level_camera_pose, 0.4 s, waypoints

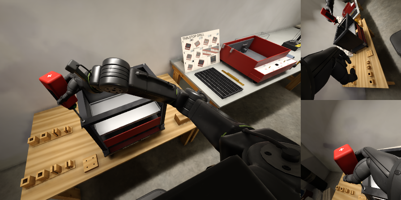R -269 269 260, -79 48 -39, -42 5 91, 40, tips 9 10 104, 17 60 104, 4 64 105, -11 71 102, -23 59 92. L -572 368 -40, -11 98 13, -63 3 -77, 8, tips 14 -25 90, 14 -55 92, 5 -37 62, -8 -33 55, -18 -33 50. Base. Head -23 49. Camera 857, 0 75 66, 100 0 0
R433567315421548461458505591040t500500500i500500500m500500500r500500500l500500500 L357592240489598513437503423008t500500500i500500500m500500500r500500500l500500500 B500500500 E500500

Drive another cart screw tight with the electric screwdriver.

R433569315421548461458505591025t505549480i500477493m500486496r500493499l500498500 L357592240489598513437503423009
